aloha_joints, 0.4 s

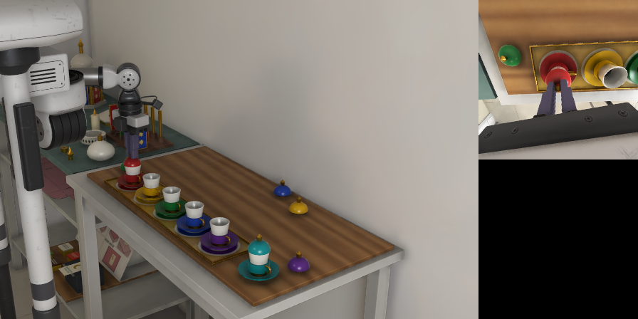R joints -102 94 89 129 87 88 143, 534 226 871, 0 0 -100, 18 -98 0, 11. Torso joints 600. Base. Camera -272 -1380 1555, 55 75 -37, 81 -59 1
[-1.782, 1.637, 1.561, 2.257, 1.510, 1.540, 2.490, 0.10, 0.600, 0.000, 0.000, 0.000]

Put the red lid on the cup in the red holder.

[-1.782, 1.637, 1.562, 2.257, 1.511, 1.540, 2.490, 0.27, 0.600, 0.000, 0.000, 0.000]
